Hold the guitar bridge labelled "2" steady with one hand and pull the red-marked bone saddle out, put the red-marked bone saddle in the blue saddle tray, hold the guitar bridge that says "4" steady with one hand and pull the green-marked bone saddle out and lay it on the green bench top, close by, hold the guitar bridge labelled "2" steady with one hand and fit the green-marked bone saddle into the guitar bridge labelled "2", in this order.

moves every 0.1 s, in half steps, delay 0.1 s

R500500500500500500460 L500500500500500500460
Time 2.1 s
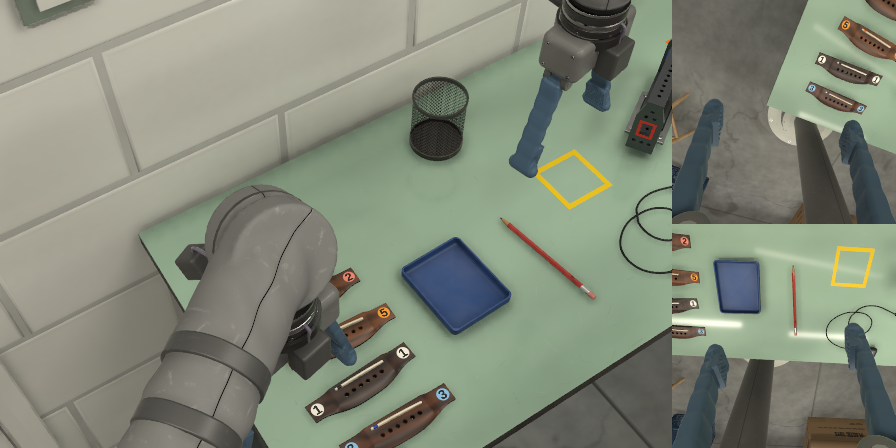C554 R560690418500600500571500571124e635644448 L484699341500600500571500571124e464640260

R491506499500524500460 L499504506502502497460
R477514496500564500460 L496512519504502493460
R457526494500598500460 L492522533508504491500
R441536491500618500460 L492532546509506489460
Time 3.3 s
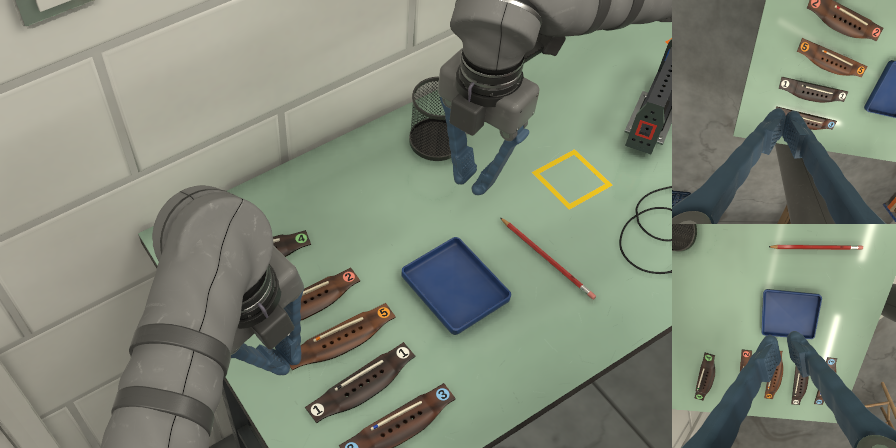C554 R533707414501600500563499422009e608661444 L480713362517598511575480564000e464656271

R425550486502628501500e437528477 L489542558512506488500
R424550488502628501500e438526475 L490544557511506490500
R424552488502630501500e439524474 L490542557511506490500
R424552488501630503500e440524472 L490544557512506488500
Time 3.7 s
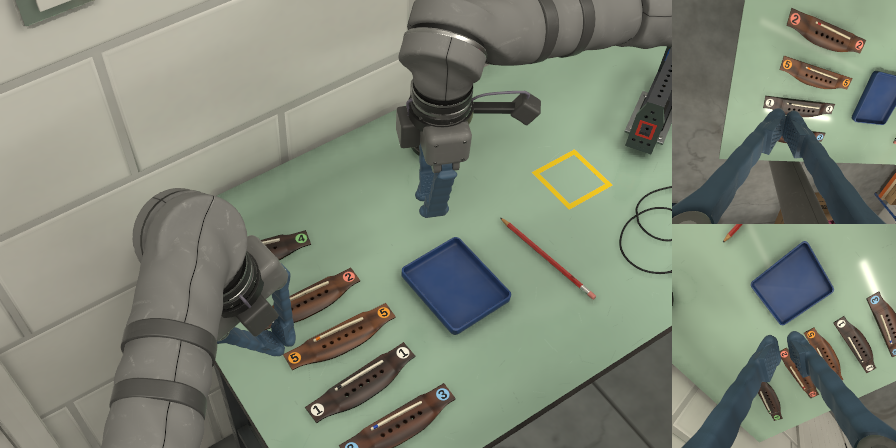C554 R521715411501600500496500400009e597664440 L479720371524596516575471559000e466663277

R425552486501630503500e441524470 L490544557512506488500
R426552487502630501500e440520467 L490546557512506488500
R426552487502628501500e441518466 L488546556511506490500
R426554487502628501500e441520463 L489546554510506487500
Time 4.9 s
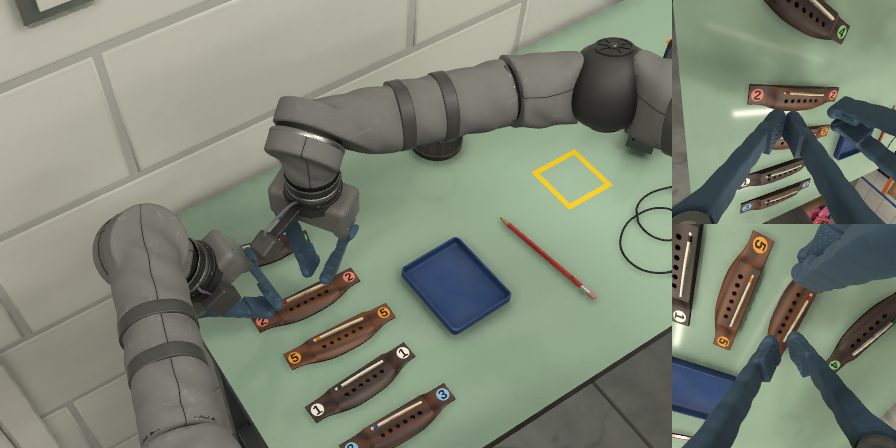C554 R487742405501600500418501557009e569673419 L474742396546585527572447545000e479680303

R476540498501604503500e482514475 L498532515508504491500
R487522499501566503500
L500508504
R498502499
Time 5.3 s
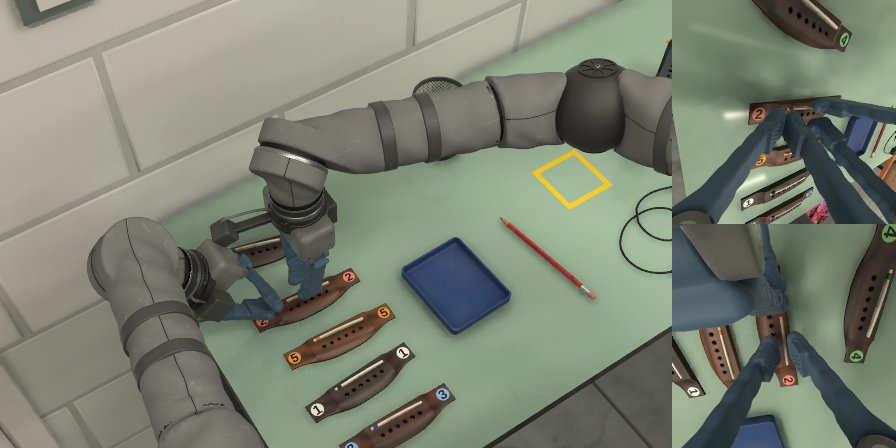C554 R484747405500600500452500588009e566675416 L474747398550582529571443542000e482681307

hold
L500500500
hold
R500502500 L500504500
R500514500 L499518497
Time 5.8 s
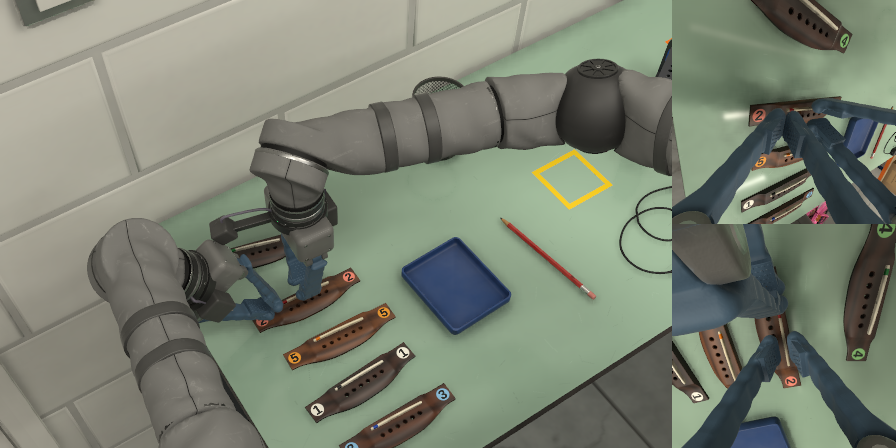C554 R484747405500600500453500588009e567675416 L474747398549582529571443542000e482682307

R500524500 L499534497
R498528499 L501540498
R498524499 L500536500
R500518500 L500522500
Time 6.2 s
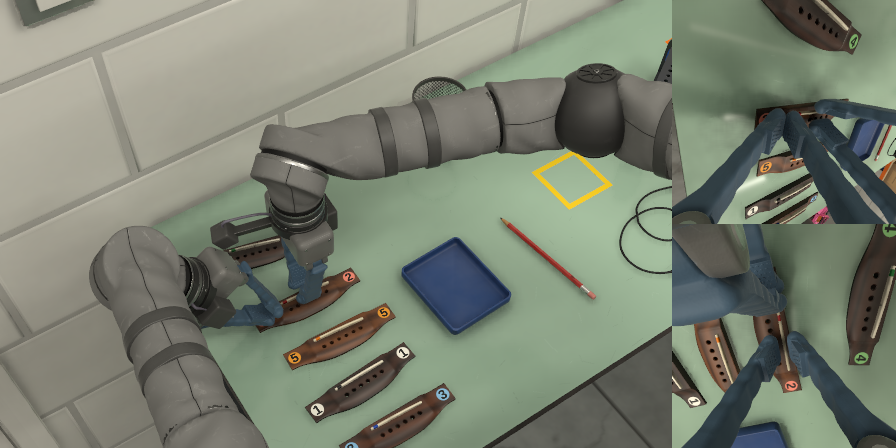C554 R484750405500600500453500588009e566677415 L474751397550582529570442542000e484683308

R500514500
hold
R499510502501500498491
hold
hold
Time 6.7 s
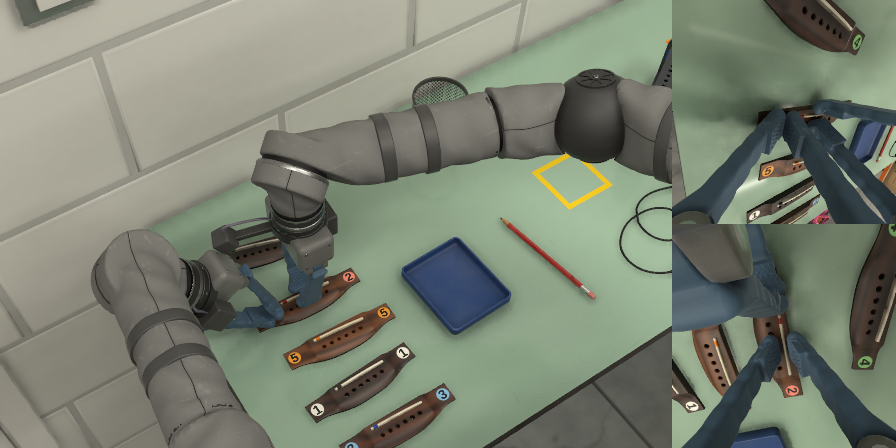C554 R484751404500600500453500588009e566677414 L474751398550582529571442541000e484683309

hold
hold
hold
hold
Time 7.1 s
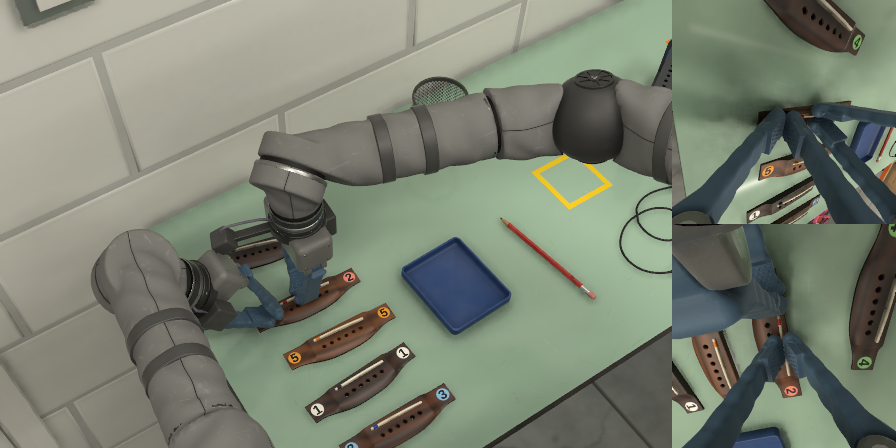C554 R484751405500600500453500588000e566677414 L474751398550582529571442541000e484683309

hold
R502502501502500497500
R500498500503500495500
R500496500500500500500
R498496499497500505500
R500496500498500503500
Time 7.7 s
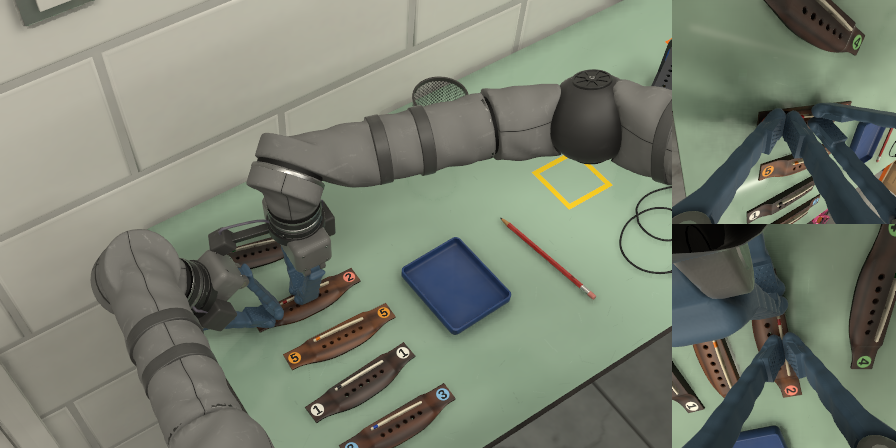C554 R484751405501600501453500588000e566677414 L473751398550582529571442541000e484683309

R500496500503500495500
R500496500503500495500
R500498500501500498500
R500500500
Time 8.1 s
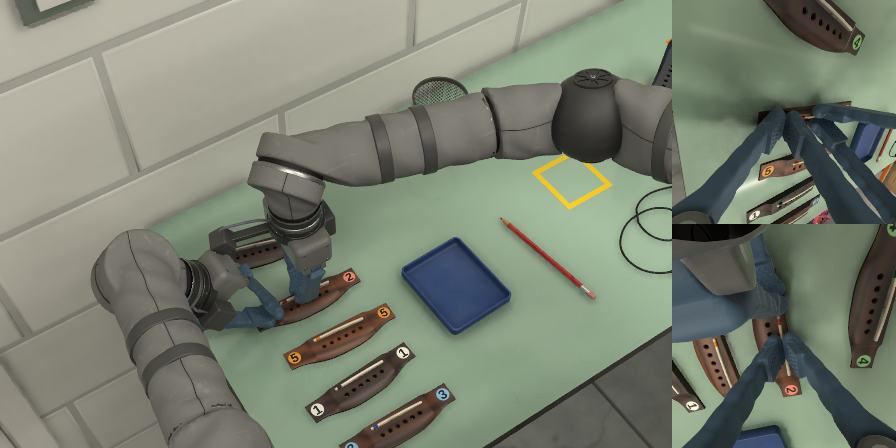C554 R484751405502600502453499588000e565677414 L473751398550582529571442541000e484683309

R500502500
hold
hold
R500504500497498501510
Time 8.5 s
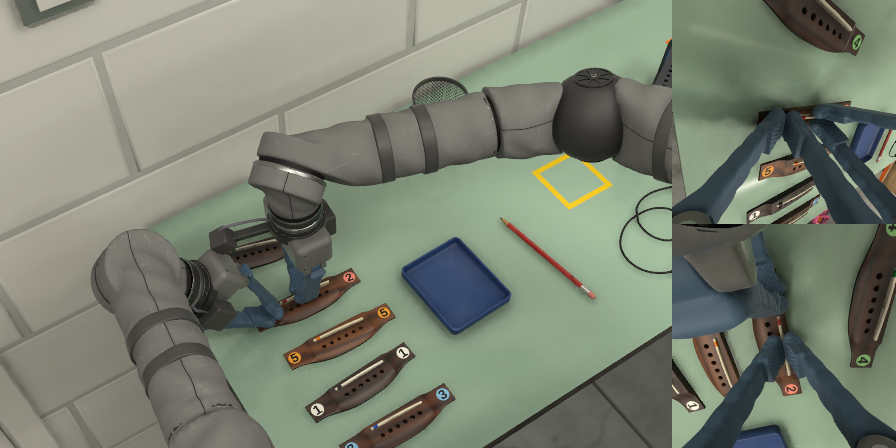C554 R484750405501600501453499588000e566677414 L473751398550582529571442541000e484683309

R500504500497498501503
R500506500
R500510500500500500500
hold
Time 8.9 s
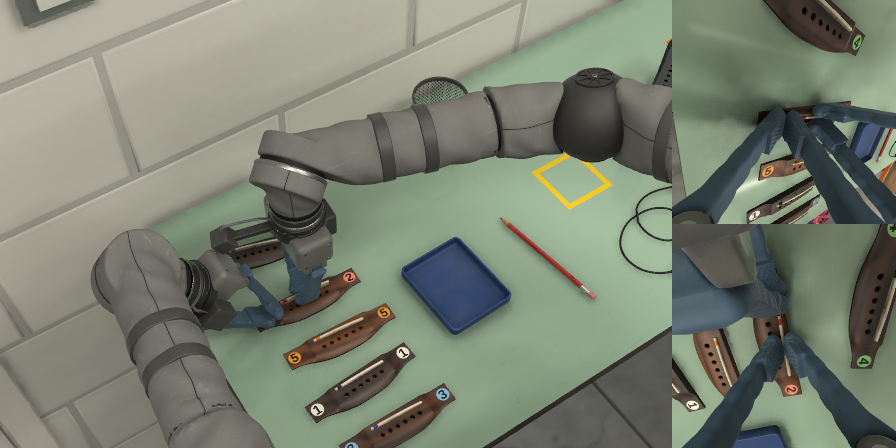C554 R484751404500600500453500588008e566677414 L473751398550582529571442541000e484683309

R499508502500500500492
hold
hold
hold
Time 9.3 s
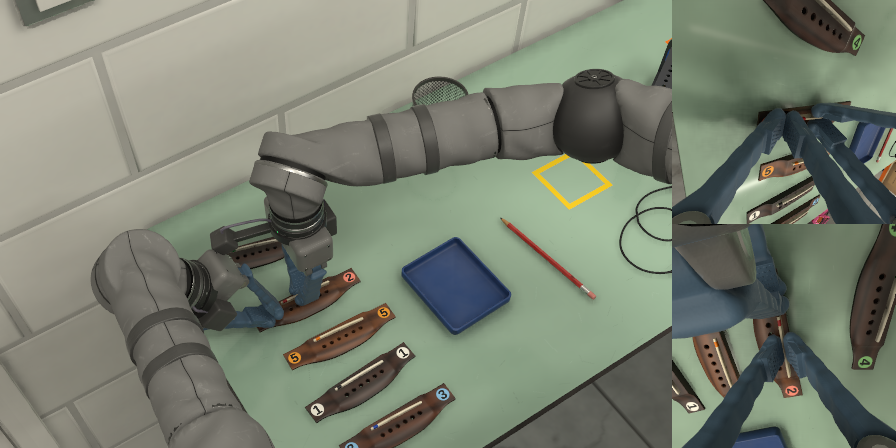C554 R484751404500600500453500588002e566677414 L473751398550582529571442541000e484683309

hold
hold
R500498500
R500488500
R500472500500500500500
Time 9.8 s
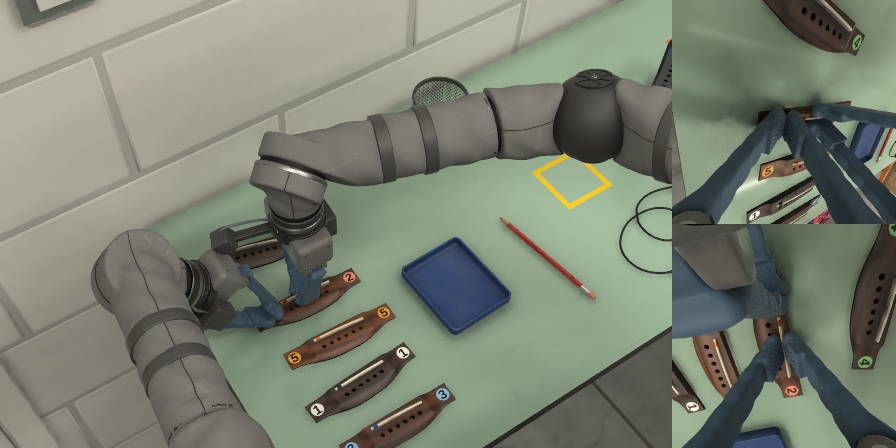C554 R484751404500600500453500588002e566677415 L473751398550582529571442541000e484683309

R500462500
R499468502
R499482502
hold
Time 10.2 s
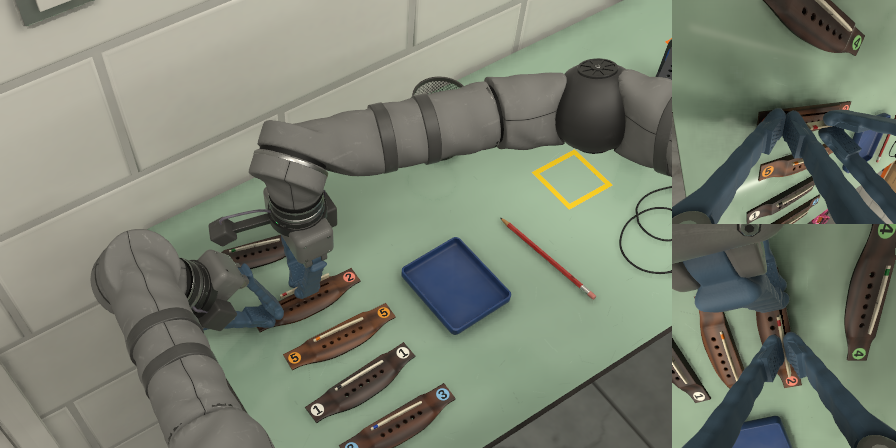C554 R484746404500600500453500588002e566674416 L473751398550582529571442541000e484683309

hold
hold
hold
R520490502 L499500497
R541478505 L499486497
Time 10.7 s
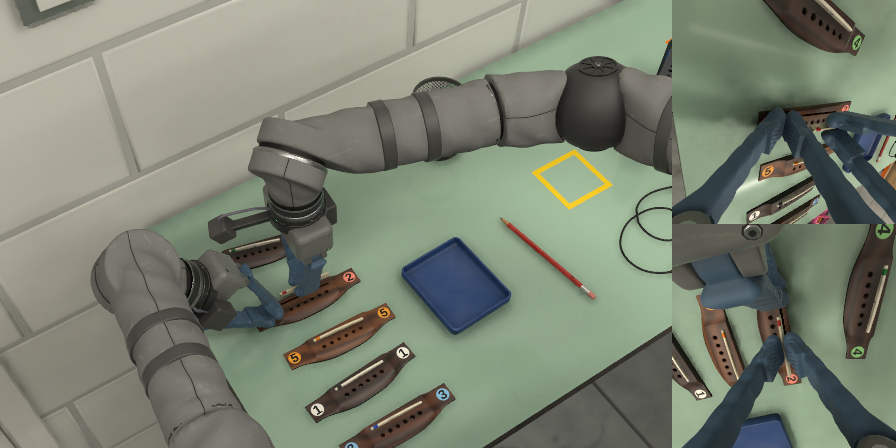C554 R484745404500600500453500588002e567674416 L473751398550582529571442541000e484683309

R574472509 L499480497
R600474512 L500478500
R619484514 L500480500
R628492515 L502484501
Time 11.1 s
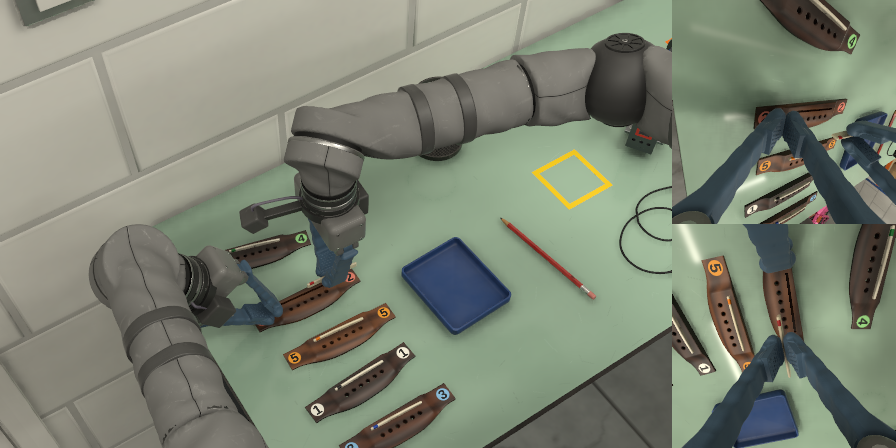C554 R498741406499600501453499588002e579674428 L473749397549582529571443542000e483682307

R631498514 L500484500
R632502512 L500484500
R632510512 L500484500
R627516512 L500484500
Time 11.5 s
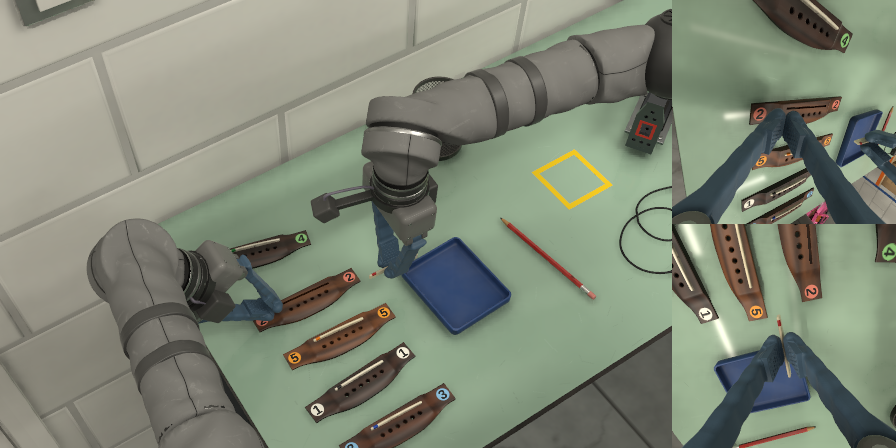C554 R518741408499600501453499588002e597675437 L473746397549582529571443542000e482682306

R605524511 L500484500
R578530509 L500486500
R545524506 L500488500
R524514502
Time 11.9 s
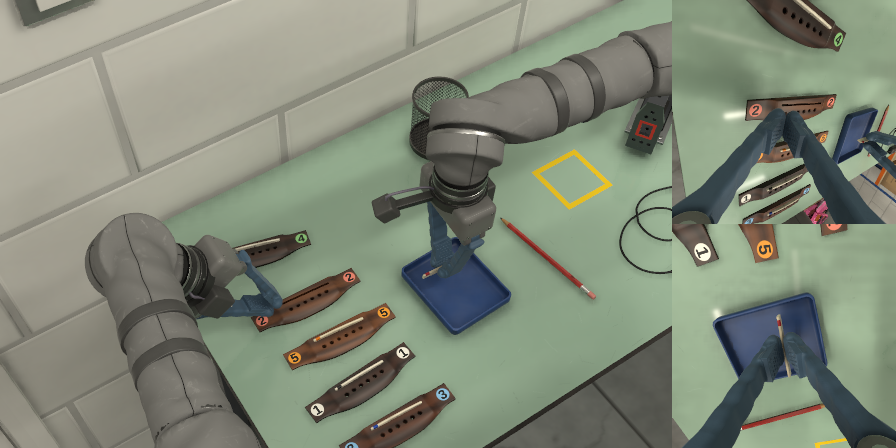C554 R533745410500600500453500588002e610677441 L473744397549582529571443542000e481681306

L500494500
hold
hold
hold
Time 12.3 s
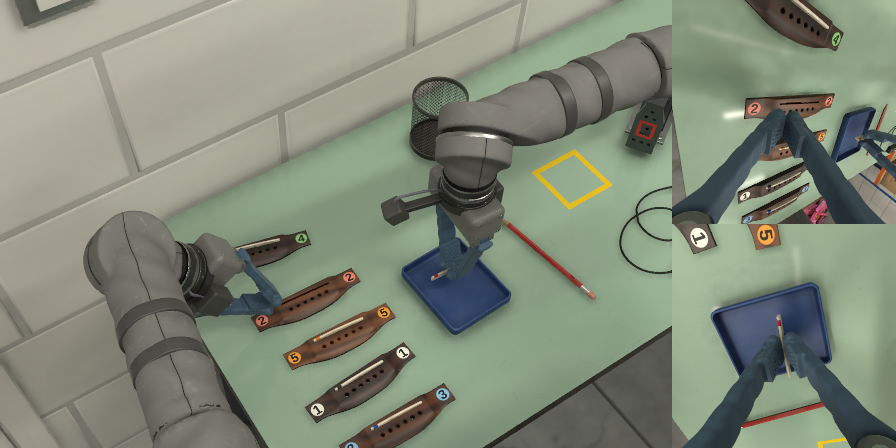C554 R534746410500600500453500588002e611677441 L473743397549582529571443542000e481681306

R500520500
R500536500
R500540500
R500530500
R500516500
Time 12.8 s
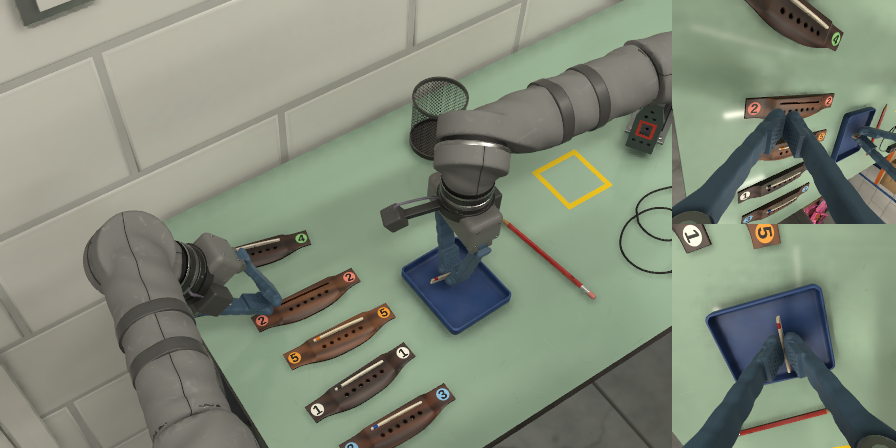C554 R534750410501600500453500588002e611680440 L473743397549582529571443542000e481681306

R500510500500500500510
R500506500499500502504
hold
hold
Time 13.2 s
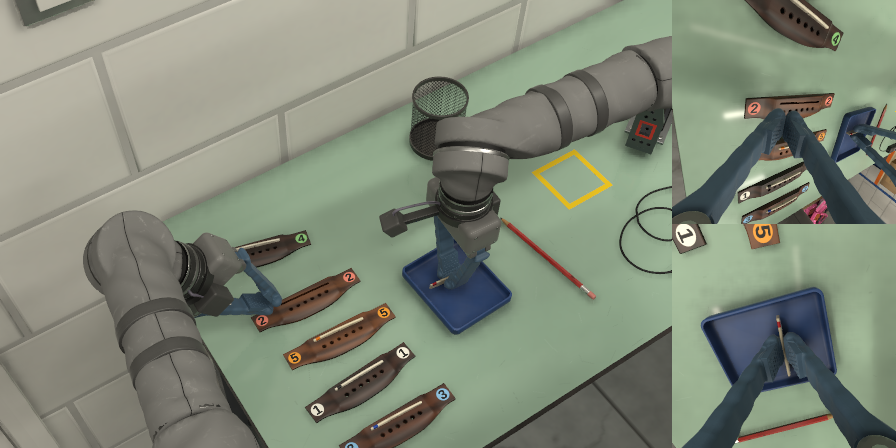C554 R534751410500600500453500588003e611680440 L473743397549582529571443542000e481681306

hold
hold
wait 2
R500486500 L499492502500490500500
R497472501502500501490 L494484506500482500500
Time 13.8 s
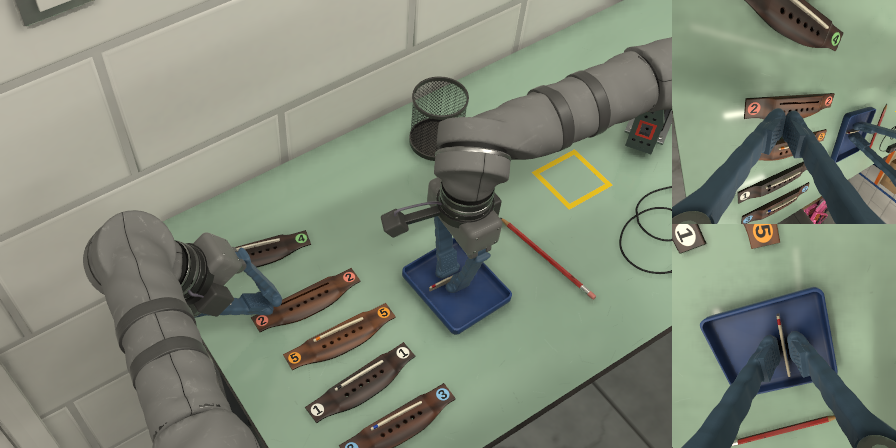C554 R534752410500600500453500588010e612680440 L473743397549582529571443542000e481681305

R484456504506502501500 L484478511500476500500
R463450511511504504500 L474476520500474500500
R432450521518506506500 L470480527500472500500
R402456528519508507500 L466484531500472500500
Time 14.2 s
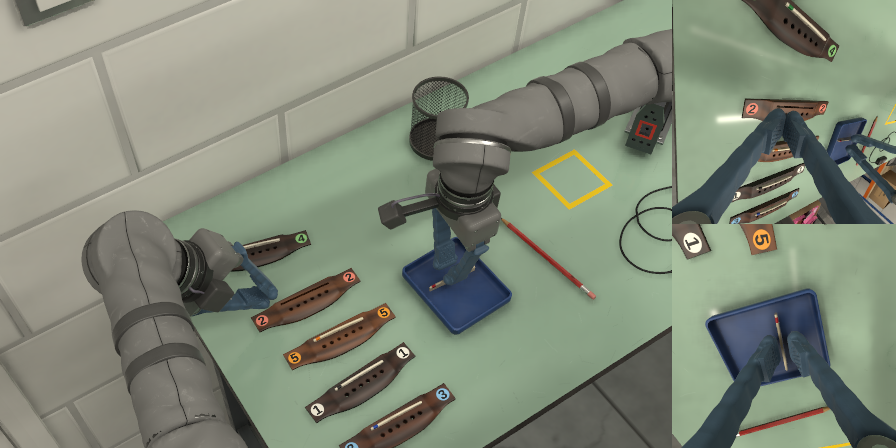C554 R530745411498600503454496589003e608677441 L471740400545582535565443550000e479680303

R380464534519508507500 L463492532502472501500
R369474537520508509500 L462496533502472501500
R367482538520508509500 L463502532502472501500
R364488538520508509500 L463508532500472500500
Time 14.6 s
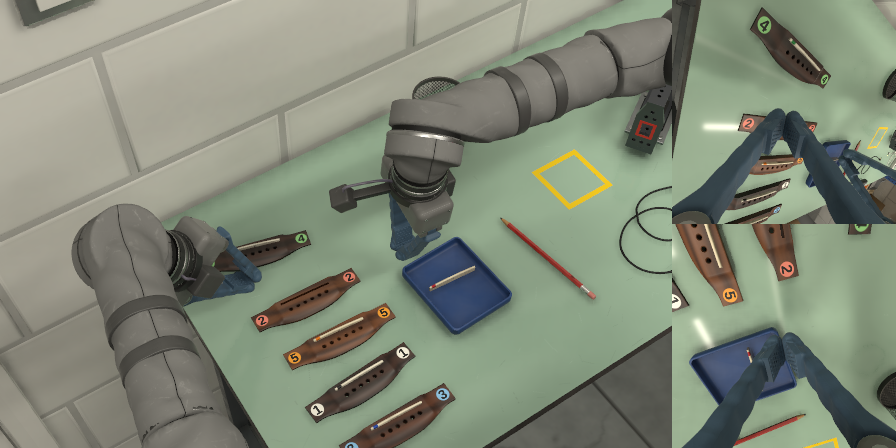C554 R512740416495599514459485590000e592673436 L465738405539582541556443560000e479678305

R364494538520508509500e395474446 L464516530500472500500
R364498538520506509500e395472438 L465522528502472501500
R366502539522506510500e394468428 L470528524502472501500
R363506540522506510500e393480414 L474534520502472501500
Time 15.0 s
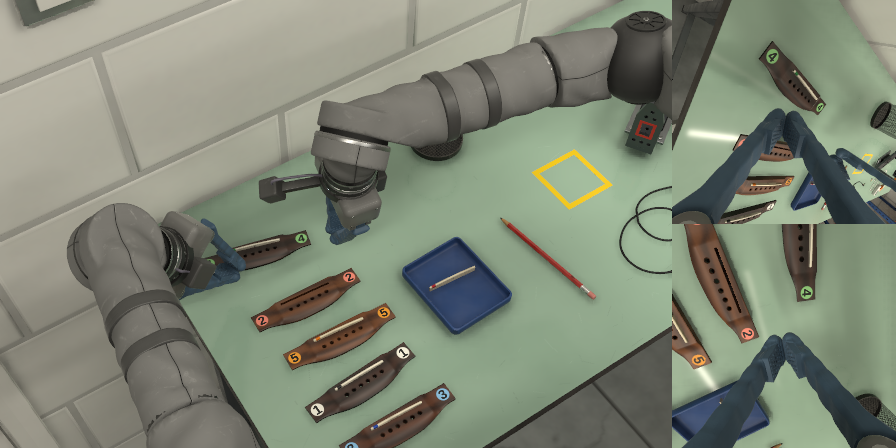C554 R490739422492597524463475590000e574669426 L460741409533582547546443568000e481679308

R364514538522508510500e391486394 L482534515500472500500
R369522537522508510500e390498375 L490530508500472500500
R391528531522506510500e408508376 L495520504
R420532525522506510500e431516392 L497510501502488501500
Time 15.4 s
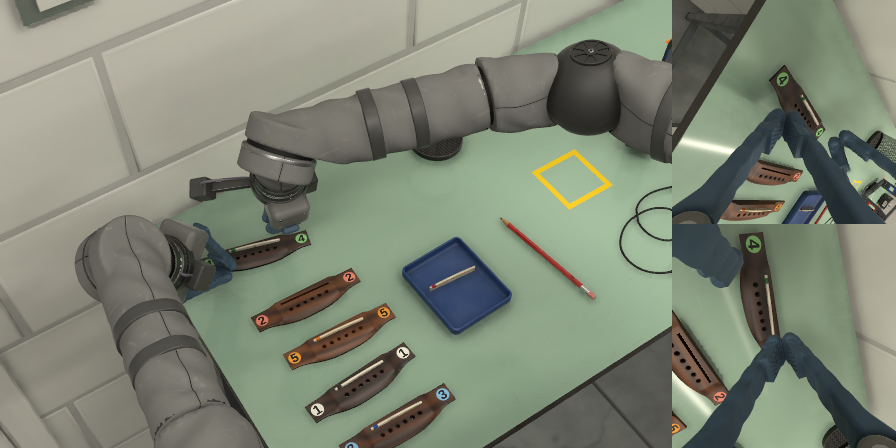C554 R469742428489593535468464588000e557667407 L457746411526582551535443574000e481681306

R454526515516504509500
hold
R491506504
hold
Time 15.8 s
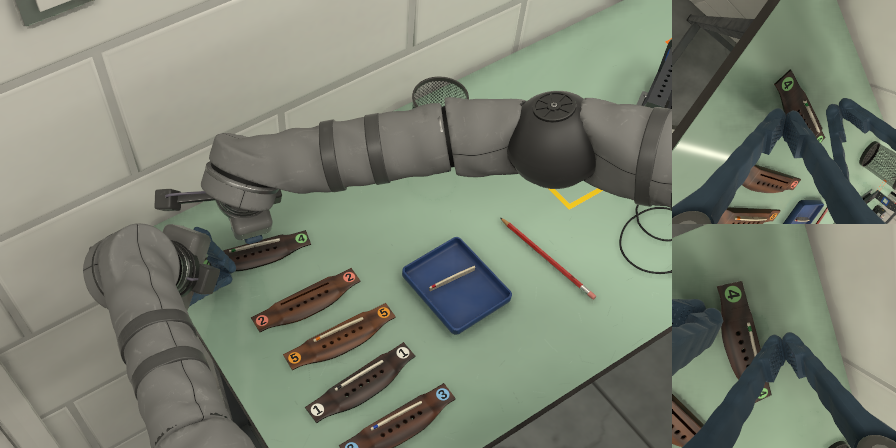C554 R461745431487590542472456585000e552669398 L457747412523582553533442575000e481682304

R497502501502500501500
hold
R500502500
R500510500
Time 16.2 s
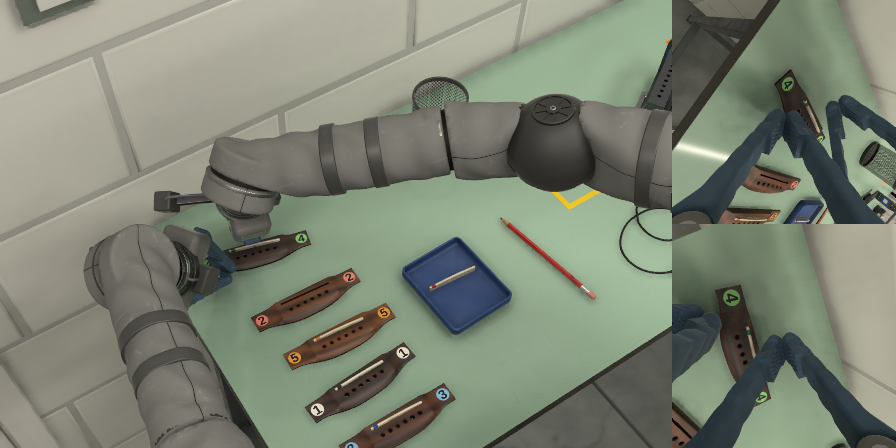C554 R461745431486589543472455585000e552669398 L457747411523582553533442575000e481682304

R501528498
R500538496
R501536494498500499500
R506524490490500497500
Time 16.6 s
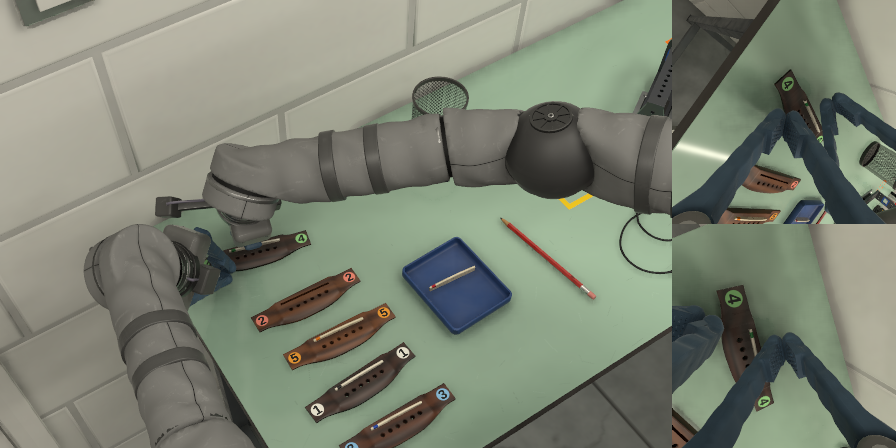C554 R461749430486589543472455585000e551672395 L457747411523582553533442575000e481682304

R517514480478500494500
R528508472468500491500
R537506468462500489500
R534502469463500488500
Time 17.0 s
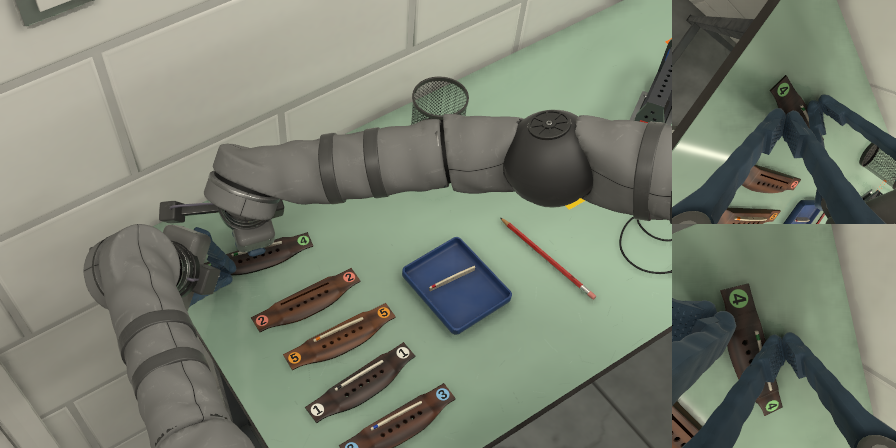C554 R464752427490594532471466590000e552672397 L457747412523582553533442575000e481682304

R530502473471500490500
R520500482479500492500
R512498488
R505488496 L502500504
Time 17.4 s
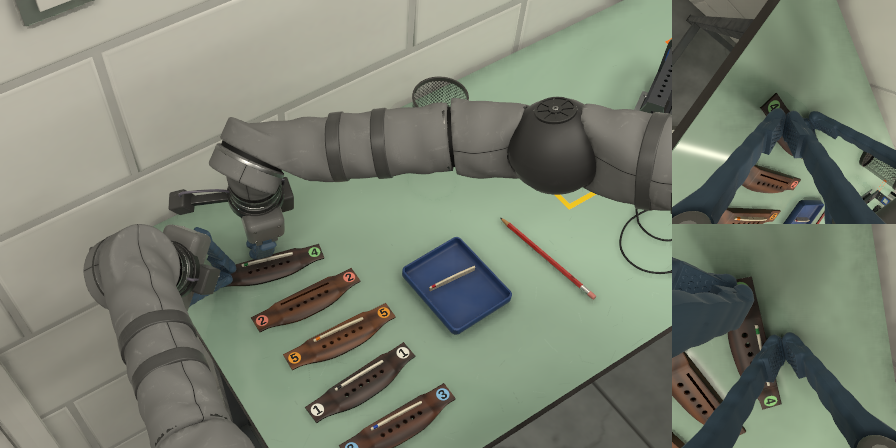C554 R468752423495598517469482594000e553671399 L457747411523582553533442575000e481682304

R502476497 L505500507
R506470494494502499510 L509500512
R515476486486504496500 L513500517
R522484478478506494500 L515500518
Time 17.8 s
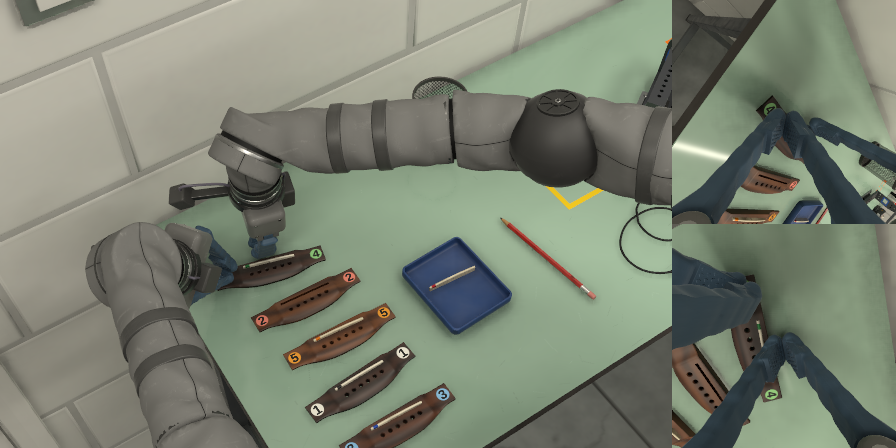C554 R469749423496599514470485594000e554669401 L457747413523582553533442575000e481682306

R524492475475506492500 L513500517
R521494480476506493500 L509500512
hold
R507498492
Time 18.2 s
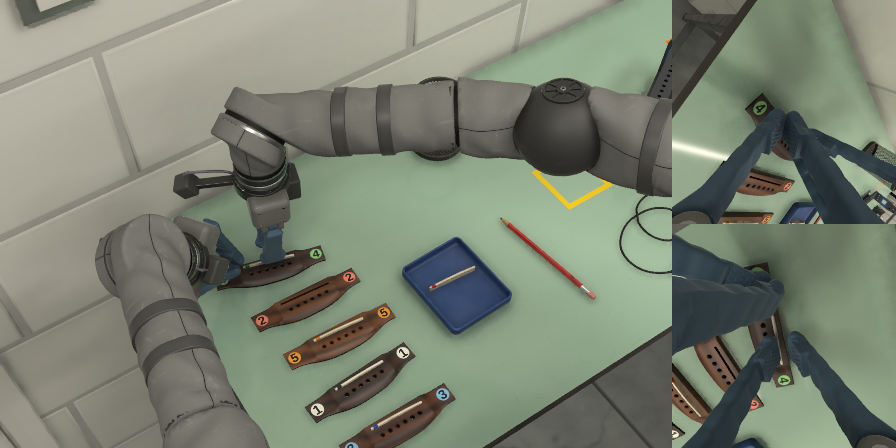C554 R473747419499600502473498596010e554668402 L459747415523582553533442575000e483682308

hold
hold
hold
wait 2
R497512498 L491518495
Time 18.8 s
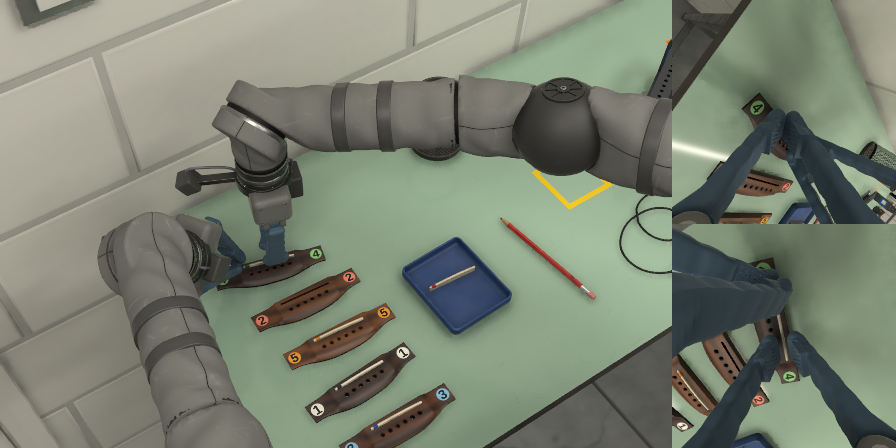C554 R473747419500600500473500596010e554668402 L460747415523582553533442575000e483682308

R495522497500498500500 L486534492
R495528497 L486542492
R497526498 L490536497
R498520499 L496524500
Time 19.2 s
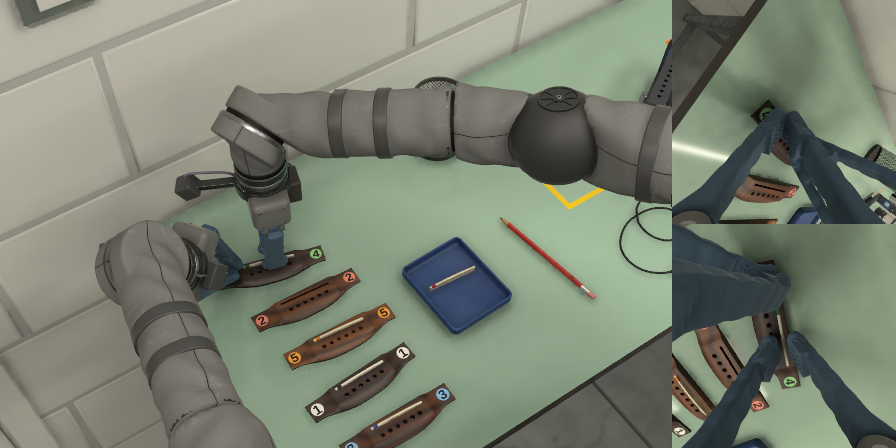C554 R472750418500600500472500596010e552670398 L458751414524582553533442575000e484683310

R498514499
hold
R500512500500500500490
hold
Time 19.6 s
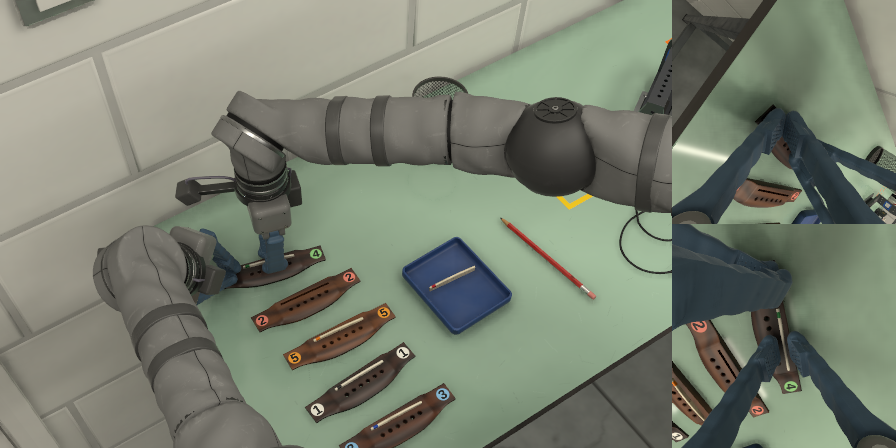C554 R472751418500600500472500596010e551670397 L457751415524581553533442574000e485683310

hold
hold
R499512502
hold
R500510500500500500500
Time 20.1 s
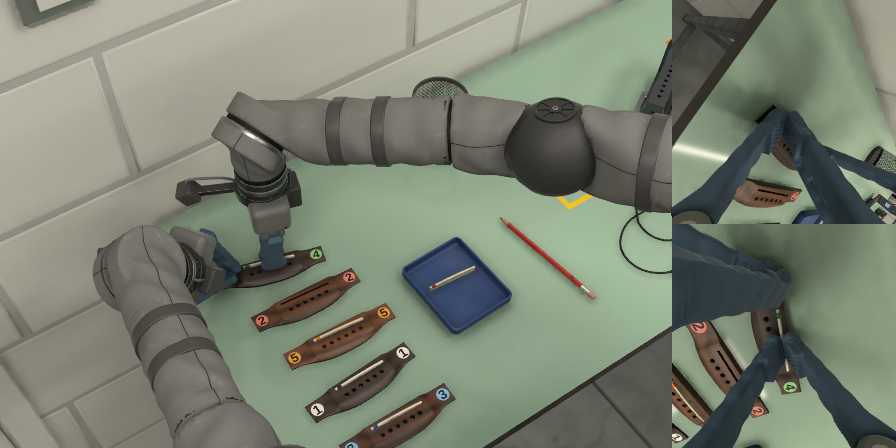C554 R472751418500600500473500596000e551670396 L457751415524581553533442574000e485683310

hold
hold
hold
hold
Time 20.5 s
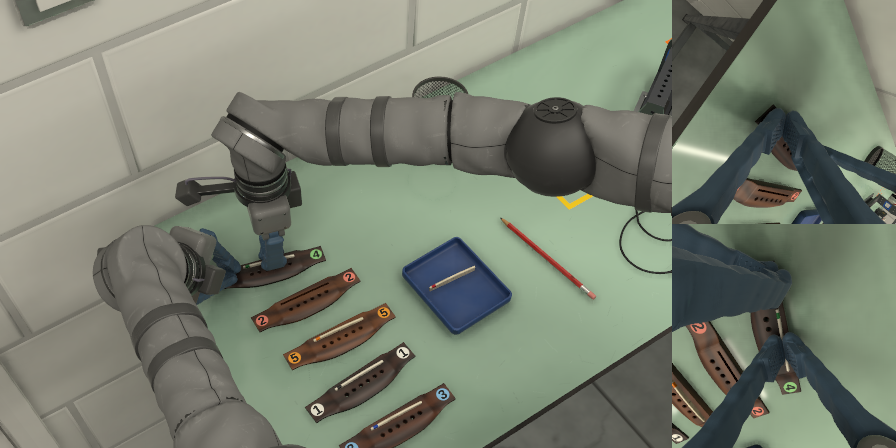C554 R472751418500600500473500596000e551670397 L457751415524581553533442574000e485683310

R500504500500500496500
R502500501501500494500
R500498500501500498500
R497496501500500504500
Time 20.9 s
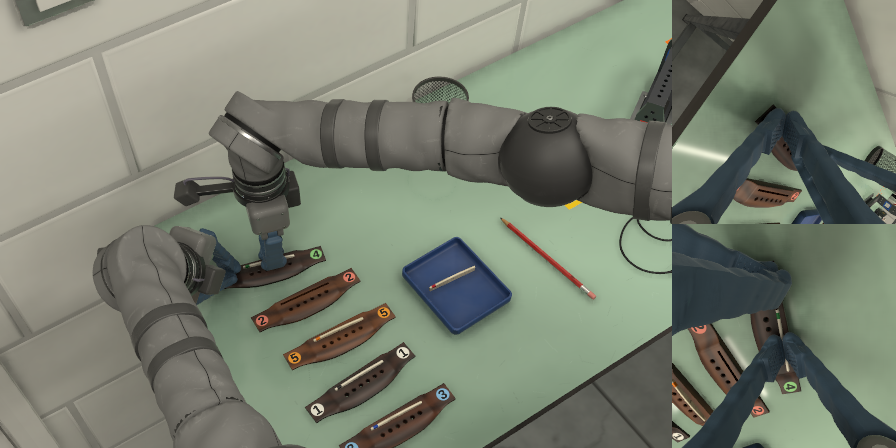C554 R472751418501600500473500596000e549669392 L457751415524581553533442574000e485683310

R500496500498500508500
R500496500499500502500
R503496499501500494500
R501498498501500494500
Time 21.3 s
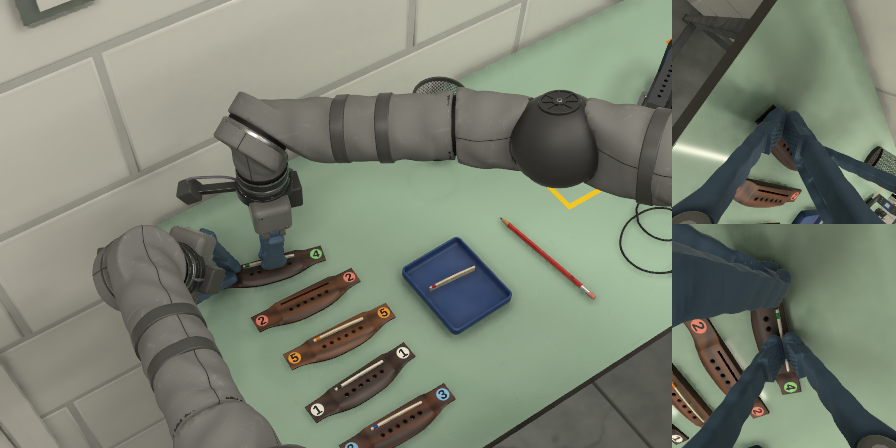C554 R472751418500600500473500596000e552670398 L457751415524581553533442574000e485683310

R500498500501500498500
R500500500
hold
R500502500
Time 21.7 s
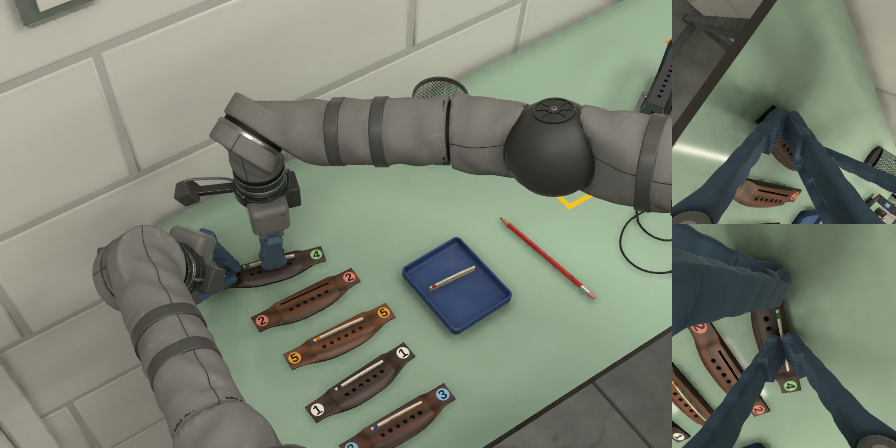C554 R472751418501600501473499596000e551670397 L457751415524581553533442574000e485683310

hold
hold
R500502500499498502510
R500502500499498502503
R500504500
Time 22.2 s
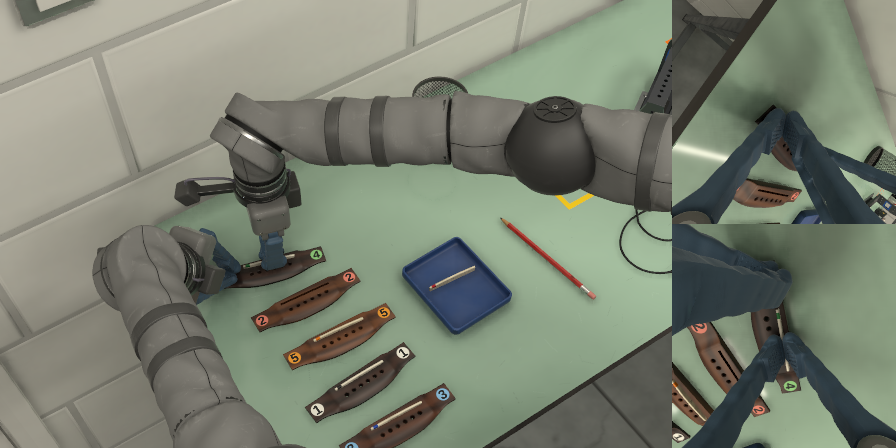C554 R472751418500600501473499596000e552670398 L457751415524581553533442574000e485683310

R500508500
R500510500
hold
hold
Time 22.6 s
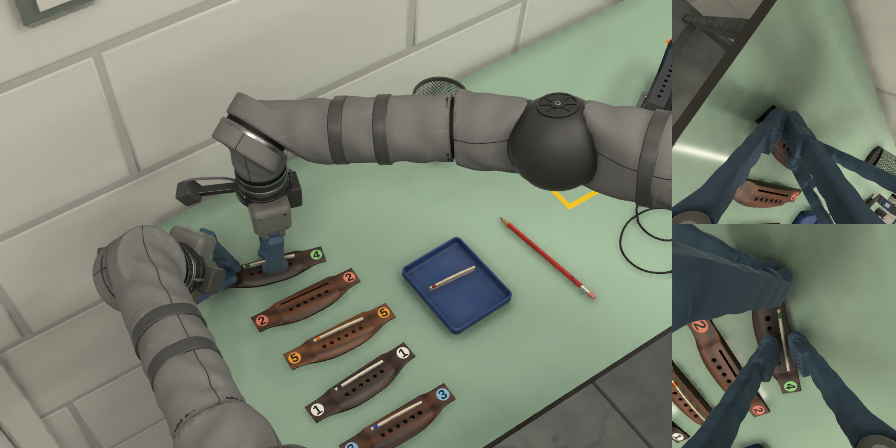C554 R473751418500600500473500596008e552670398 L457751415524581553533442574000e485683310

R500508504500500500492
hold
hold
hold
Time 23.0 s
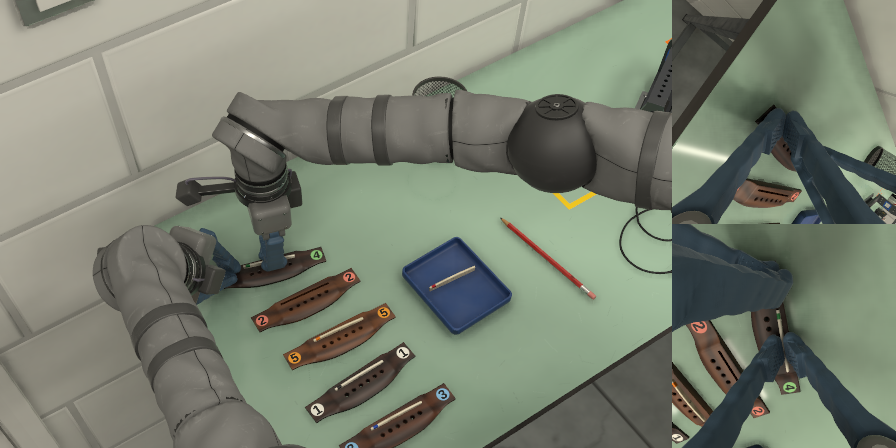C554 R472751418500600500473500596001e552670398 L457751415524581553533442574000e485683310

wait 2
R500498500
R500488500500500500500
R500474500
R500460500
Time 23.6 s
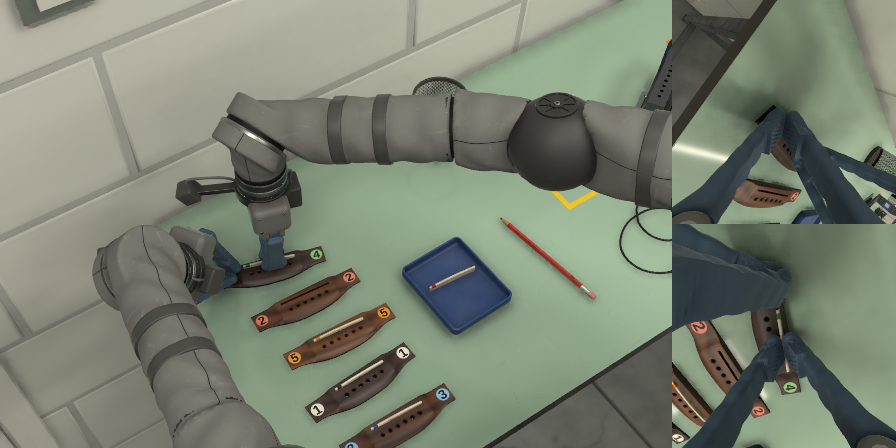C554 R472750418500600500474500596001e553670400 L457751415524581553533442574000e485683310

R500464500
hold
hold
hold
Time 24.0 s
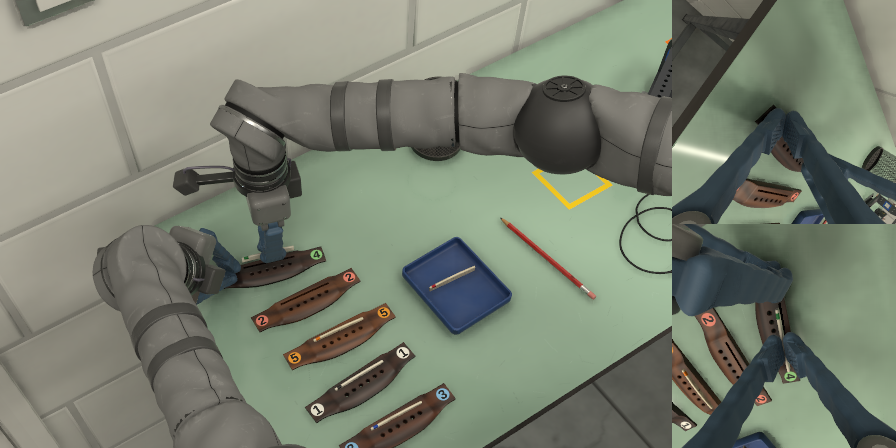C554 R473746418500600500473500596001e554667402 L457751415524581553533442574000e485683310

hold
hold
hold
R499502502
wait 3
R510492518500492500500
R523484536500484500500
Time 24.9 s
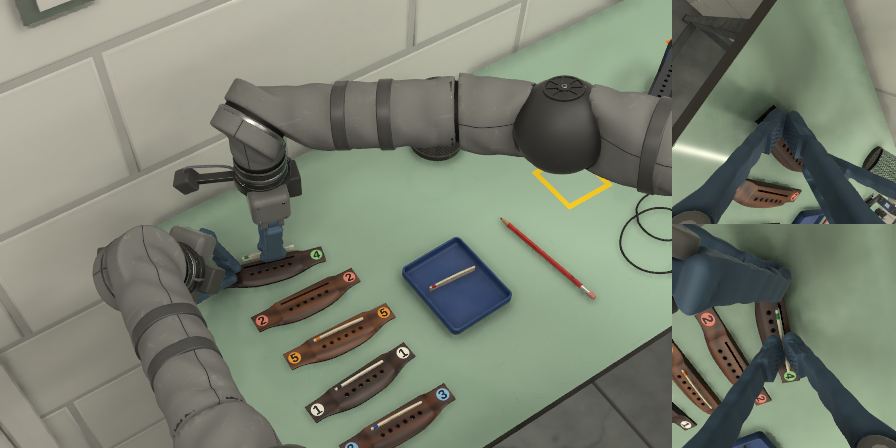C554 R473745418500600500472500596001e554667403 L457751415524581553533442574000e485683310

R540494563500476500500
R550514573498474499500
R544536563498474499500
R530548543498476499500
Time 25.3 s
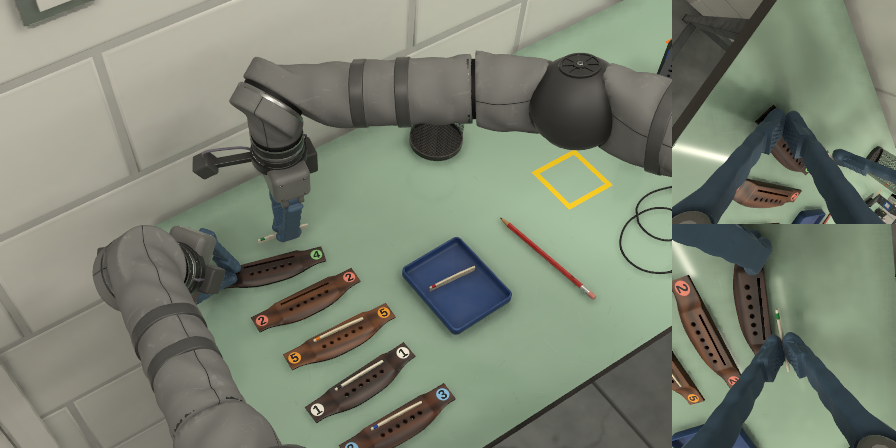C554 R480746428500600500460500592001e560668412 L457751415524581553533442574000e485683310

R515542522500482500500
R506532510
R502520504
R499512502
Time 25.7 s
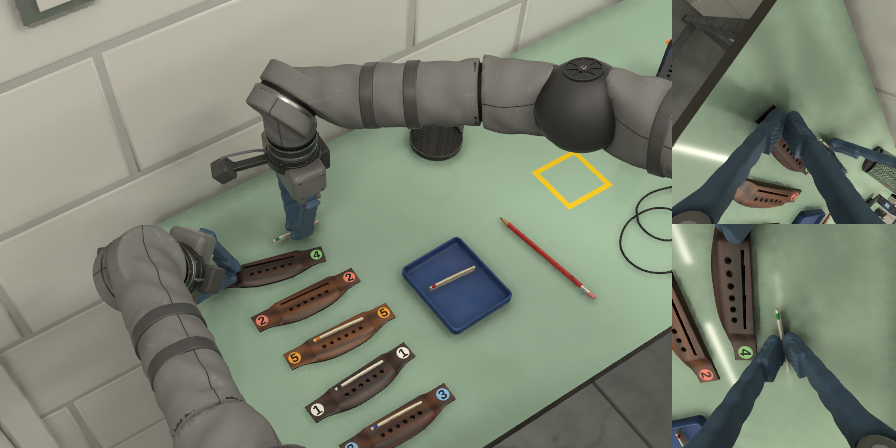C554 R481752431500600500453500588001e561671411 L457751415524581553533442574000e485683310

hold
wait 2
R500504500500500500510
R500502500500500500507
hold
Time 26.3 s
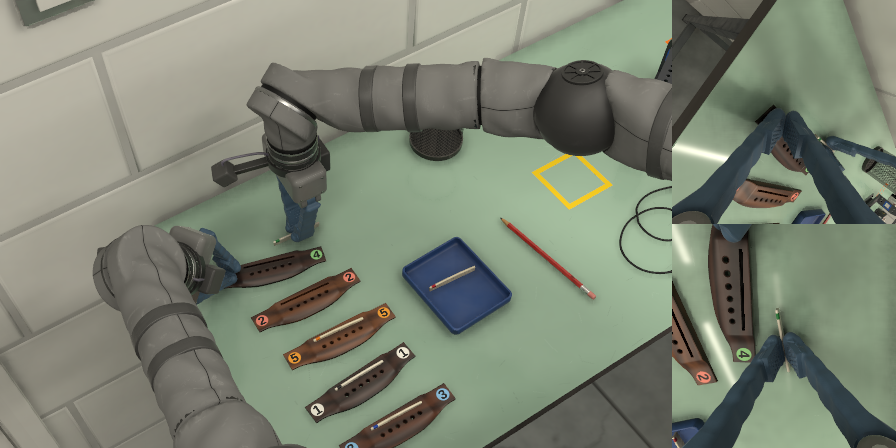C554 R481752431500600500453500588001e561671411 L457751415524581553533442574000e485683310

hold
hold
R499502502
R499500502 L500514496
R499492502 L500500496
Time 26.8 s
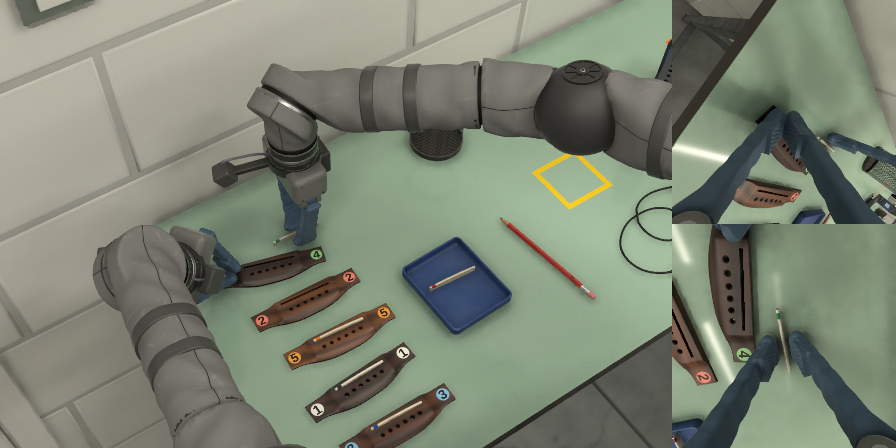C554 R482753431500600500453500588013e561671411 L457751415524581553533442574000e485683310

R498480499 L502484497497502501500
R500468500 L507470492499514502500
R500460500 L513460486500526500500
R500468500 L523464472500536500500e488478497
